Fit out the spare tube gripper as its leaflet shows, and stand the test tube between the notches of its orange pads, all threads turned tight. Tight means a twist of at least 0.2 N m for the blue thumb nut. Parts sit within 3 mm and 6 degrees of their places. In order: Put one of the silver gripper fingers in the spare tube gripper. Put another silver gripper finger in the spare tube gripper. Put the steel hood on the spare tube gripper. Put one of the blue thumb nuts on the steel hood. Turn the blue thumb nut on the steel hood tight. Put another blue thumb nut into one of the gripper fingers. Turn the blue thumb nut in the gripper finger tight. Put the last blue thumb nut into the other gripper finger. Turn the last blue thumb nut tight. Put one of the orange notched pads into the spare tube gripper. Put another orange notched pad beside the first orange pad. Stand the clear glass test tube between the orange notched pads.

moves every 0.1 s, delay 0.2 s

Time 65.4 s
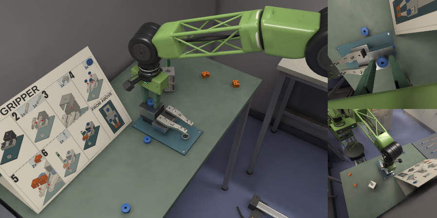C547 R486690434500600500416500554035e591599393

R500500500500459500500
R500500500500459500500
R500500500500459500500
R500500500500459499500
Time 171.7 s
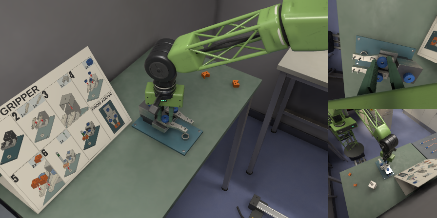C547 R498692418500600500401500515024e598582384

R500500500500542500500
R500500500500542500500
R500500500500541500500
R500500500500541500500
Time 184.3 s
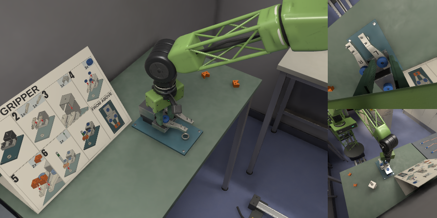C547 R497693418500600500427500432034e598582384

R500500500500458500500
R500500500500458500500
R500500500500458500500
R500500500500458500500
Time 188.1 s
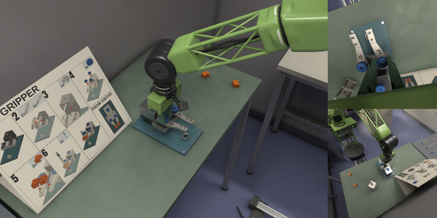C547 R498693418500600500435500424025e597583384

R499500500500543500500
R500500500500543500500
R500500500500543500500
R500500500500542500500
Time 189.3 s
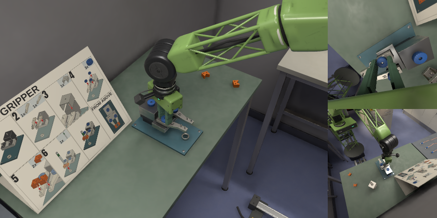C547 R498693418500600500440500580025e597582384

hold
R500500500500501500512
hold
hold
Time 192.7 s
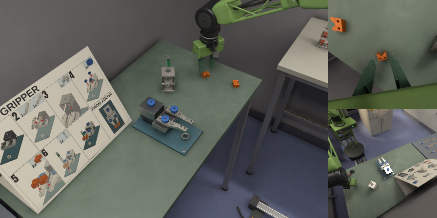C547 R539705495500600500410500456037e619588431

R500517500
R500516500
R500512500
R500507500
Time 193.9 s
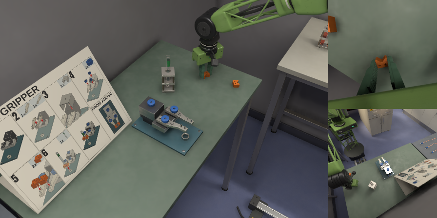C547 R539713495500600500410500456026e617592432

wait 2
R499488499500496500500
R499475496500490500500
R496464487500481500500
R493463476500473500500
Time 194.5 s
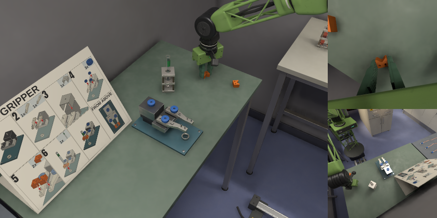C547 R539713495500600500411500455025e618591432

R488467464500469500500
R486474456500468500500
R484483451500467499500
R484487449500467499500
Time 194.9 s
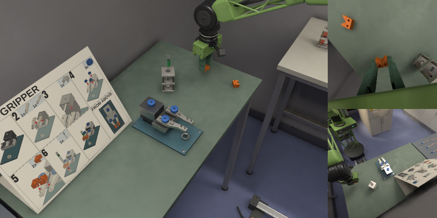C547 R537698488500600500429500430025e619581424

R484489448499468500500
R484491449499468500500
R484491449500468500500
R483491448500468500500
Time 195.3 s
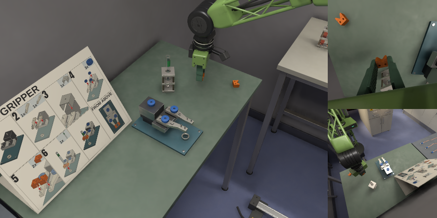C547 R529690464500600500476500403025e616573410

R484491448500468500500
R484491449500468500500
R484491448500468500500
R483493448499468499500
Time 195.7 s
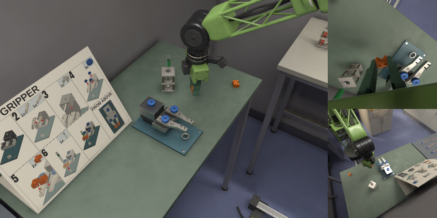C547 R522686442500600500523500403025e613568397

R483498450499469499500
R485504454500471500500
R490512468500477500500
R495516483500485500500
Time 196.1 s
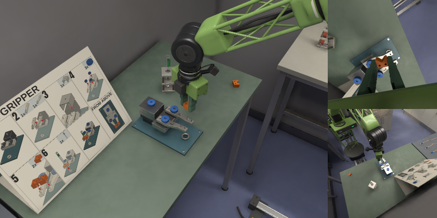C547 R515684420501600500565500424025e610566384

R498513494499492500500
hold
R500500500500500501500
hold
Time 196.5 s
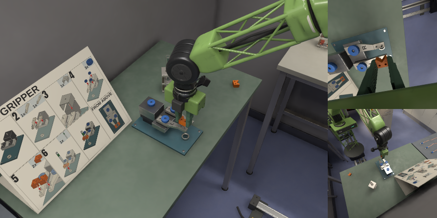C547 R512689411501600500582500443025e607568380

hold
R500502500
R500503501
R500505501
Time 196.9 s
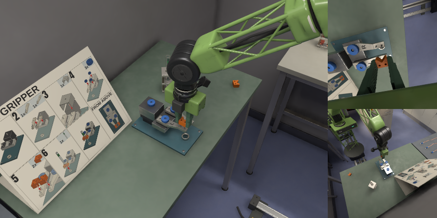C547 R512689411500600500582500443025e607568380

R500505500
R500506500
R500506500
R500506500
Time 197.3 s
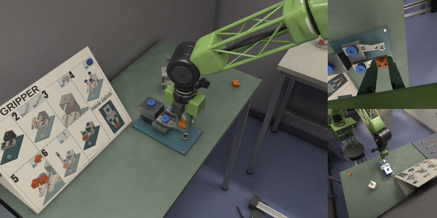C547 R512691411500600500582500443025e606569380

R500505500
hold
R500501500
hold
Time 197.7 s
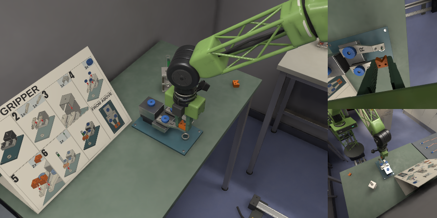C547 R512693411500600500582500443025e605570380

hold
R500501500500500499511
hold
hold
hold
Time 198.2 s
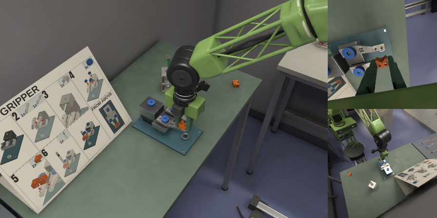C547 R512694411501600500582500443034e605570380

hold
hold
R501489501500501500500
R504478504500503500500
R514476517500508500500
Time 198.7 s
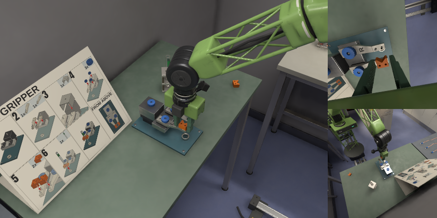C547 R512693411501600500582499442037e605570380

R524484531500512500500
R530493540500514500500
R532498541500514500500
R533504541500514500500
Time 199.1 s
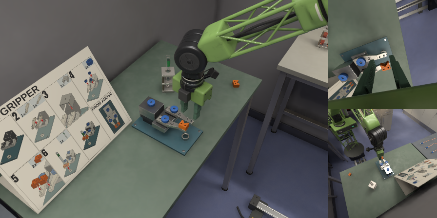C547 R519685420500600500574500432037e611565383

R534507542500515500500
R533506542500515500500
R533506542500514500500
R533506542500514500500
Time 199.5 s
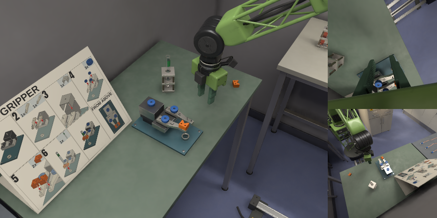C547 R533687438500600500557500418037e619560393

R533506542500515500500
R532507542500515499500
R533508541500515499500
R533509541500514500500
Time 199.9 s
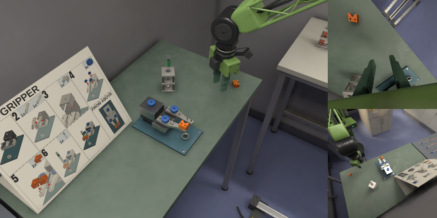C547 R547689456500600500538500408037e626559404

R532511541501514500500
R529519537501514500500
R525526531500514500500
R516526520500511500500
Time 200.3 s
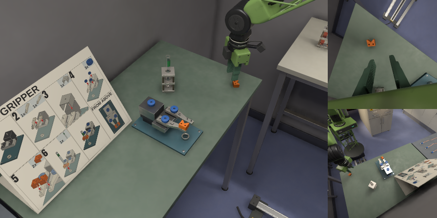C547 R561694473500600500518500402037e633560415

R507523510500507500500
R502514502
hold
R500499500501500500500
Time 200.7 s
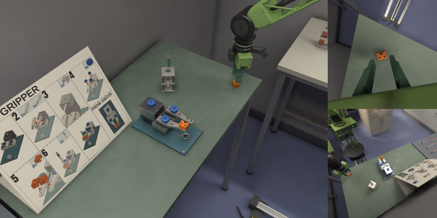C547 R567704480500600499504499400037e634565423

hold
hold
R500507499
R500514499
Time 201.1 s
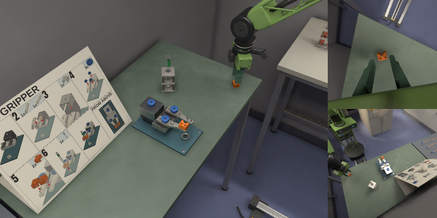C547 R567705480500600500504500400037e634565424

R500518500
R500516500
R500512500
R500507500
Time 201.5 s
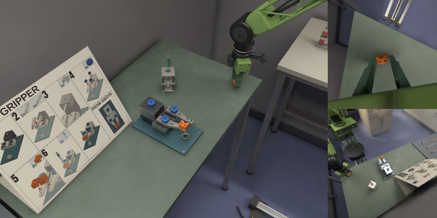C547 R567709480500600500504500400037e632568425

hold
R500501500
R500500500500500500464
hold
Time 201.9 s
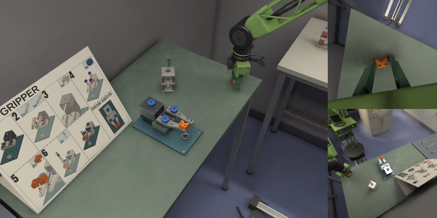C547 R567713480500600500504500400037e631570426

hold
hold
hold
hold
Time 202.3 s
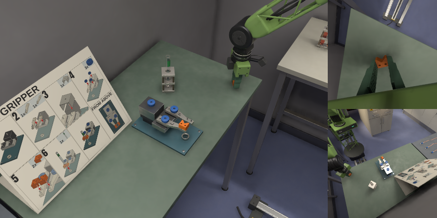C547 R567713480500600500504500400026e631570426

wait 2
R499488499500505500500
R498475497500513500500
R492464489500523500500
R485463481500530500500
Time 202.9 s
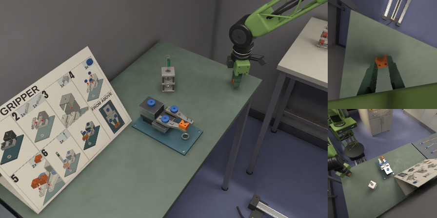C547 R567710480500600500498500400025e632569425

R478467473500533500500
R475474468499534500500
R471483464499534500500
R470488462500534500500
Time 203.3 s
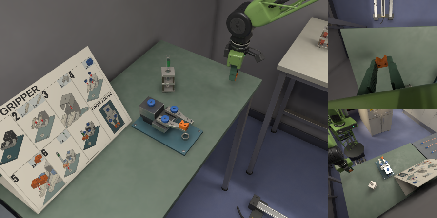C547 R560695471500600500456500410025e633561417

R470490462500534500500
R469491462500535500500
R470491462499535500500
R470491462500534500500
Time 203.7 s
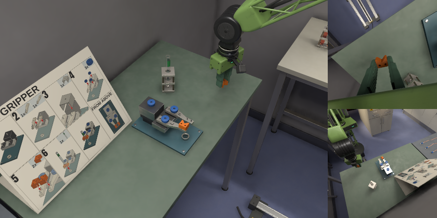C547 R547690455500600500418500443025e628559406

R470491463500534500500
R469491462500534500500
R469492462500534501500
R469493462500534501500
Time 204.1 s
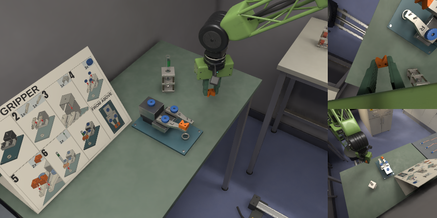C547 R534686439501600500400501490025e621560396

R470498462500534501500
R471504464500532500500
R480512475500525500500
R489516486500518500500
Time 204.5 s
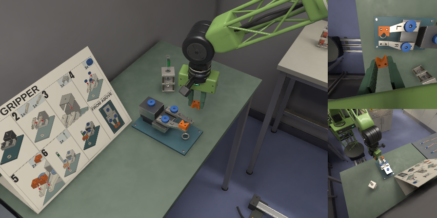C547 R521684423500600500408500539025e615562387

R496512495499509501500
R499504498
R501500500500500500500
hold
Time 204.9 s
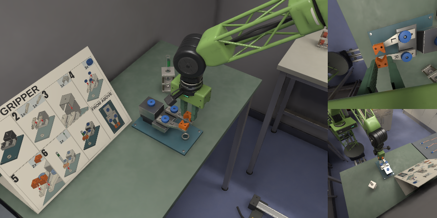C547 R516689417500600500419500558025e610566383

hold
R500502501
R500504501
R500506501500499500500
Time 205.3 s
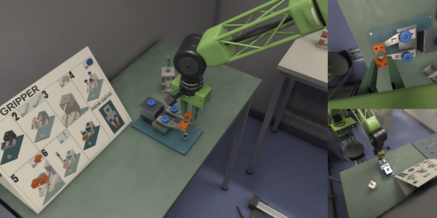C547 R517689418500600500419500558025e610566383

R500506500
R500507500
R500507500
R500506500
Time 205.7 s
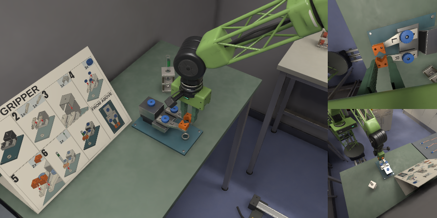C547 R517691418500600500418500557025e609567384

R500504500
R500502500
R500501500
hold
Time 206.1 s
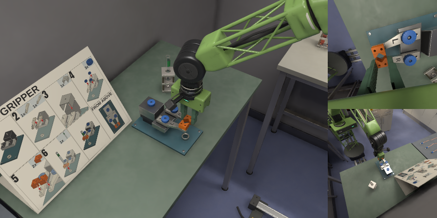C547 R517693418500600500418500557025e608568384

hold
R500501500500500500511
hold
hold
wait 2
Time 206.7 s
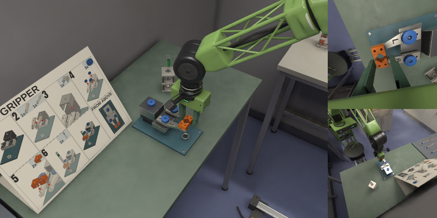C547 R517694418500600500418500557037e608568384

hold
R499489500501498501500
R499477503503495502496
R497465512508488504500
R493463524512481505500
R489465536515478505500
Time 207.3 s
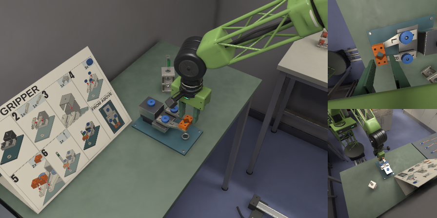C547 R516689418499600502416498555036e610566383

R487472545516478504500
R485479550516478503500
R485483552516479502500
R485486554517479500500
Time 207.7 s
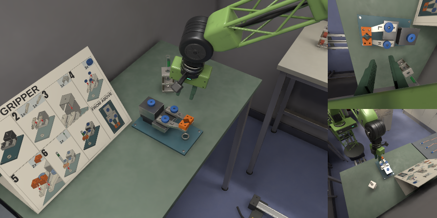C547 R512675432489597520405484526033e615560383

R484487554518479499500
R484488554518479499500
R485490554517480498500
R486495552517481496500
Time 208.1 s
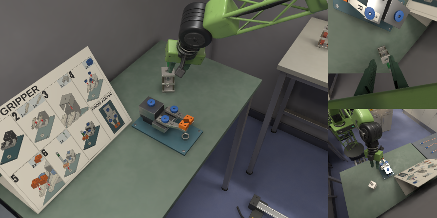C547 R506668454480591537402482490033e615562389

R486501548516482496500
R491510533512485496500
R495515518508490496500
R498511507504495497500
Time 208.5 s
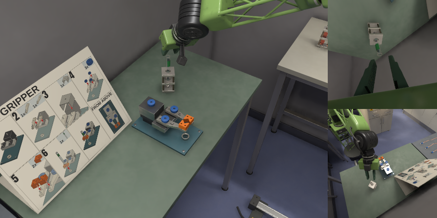C547 R500665476472582550409493460033e614568397

hold
hold
hold
R500501500
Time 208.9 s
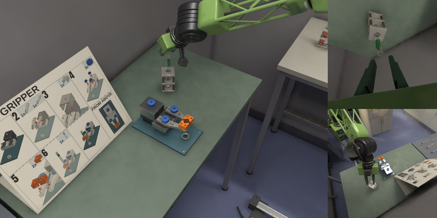C547 R499669481470579553413500451033e612572400

hold
R500501500
hold
hold
hold
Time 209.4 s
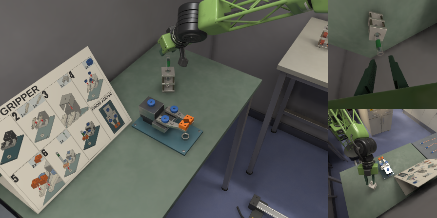C547 R499670481470579553413500451033e612572400

R500510501
R500519502
R499523502
R500518500
R500513499
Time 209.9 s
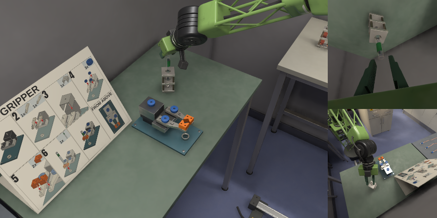C547 R499672481470579553413500451033e611574400

R500509500
hold
hold
R500500500501500500468
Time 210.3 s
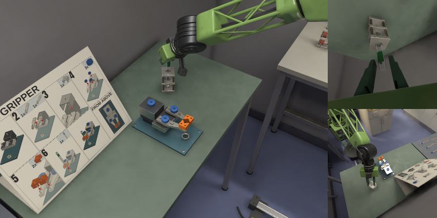C547 R499679481470579553413500451033e609576401

hold
R500500500500500500500
hold
hold
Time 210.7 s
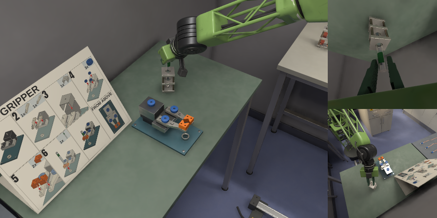C547 R499680481470579554413500451018e609576401

hold
hold
hold
R500487500
R500473500
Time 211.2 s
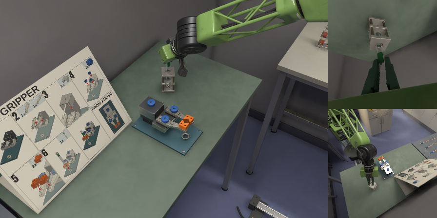C547 R499680481470579554413500451015e609576401

R501461499
R500457499
R500454494501499501500
R502456487501497502500
